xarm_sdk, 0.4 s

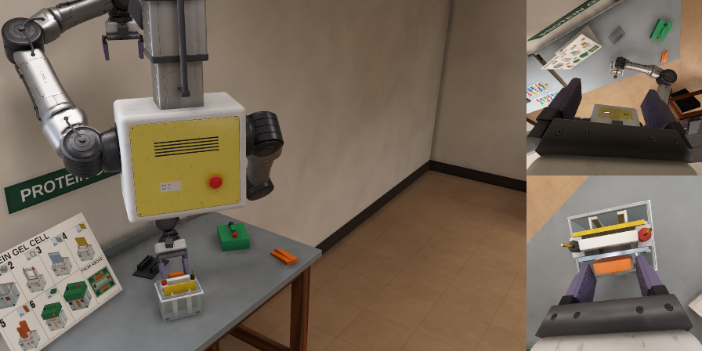R 217 3 111, -53 -2 -85, -5 100 0, 64. L 460 81 781, 1 0 -100, 0 -100 0, 94. Base. Camera -1279 225 1069, 87 -31 -38, -33 -94 1
right.set_servo_cartesian([217.4, 3.4, 111.2, 179.7, -32.1, -177.0])
right.set_gripper_position(578)
left.set_servo_cartesian([459.7, 80.9, 780.9, 179.9, -0.4, -0.1])
left.set_gripper_position(850)
base.move(0.0, 0.0, 0.0)

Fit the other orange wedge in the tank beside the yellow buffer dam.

right.set_servo_cartesian([226.3, -25.6, 146.5, 178.4, -26.3, -176.1])
left.set_servo_cartesian([459.7, 80.8, 781.0, 179.9, -0.4, -0.1])
